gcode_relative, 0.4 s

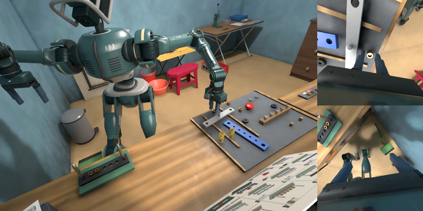R 329 -255 310, 0 0 -100, 0 -100 0, 110. L 122 549 39, 0 0 -100, -82 -57 0, 30. Base. Camera 826 359 623, -79 -13 -60, -7 99 -13

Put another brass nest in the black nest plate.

T2 G91 G1 X0.2 Y-0.2 Z-6.3
